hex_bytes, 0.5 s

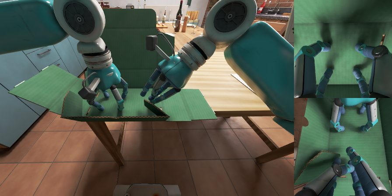R 6 190 209, -65 76 -8, 52 52 68, 0, tips 0 20 111, 18 0 131, 0 25 131, -16 0 130. L -113 227 229, 0 100 0, -71 0 -70, 67, tips 0 39 123, 40 0 123, 0 -41 123, -40 0 123. Base. Head 0 43. Camera 1013, 0 68 73, 100 0 0

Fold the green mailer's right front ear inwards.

6838BE6B583487B7F8FFF8008008008008008008008008007D18008078008008008047FA7F7739800800800800800800800800800800800800800800800800800
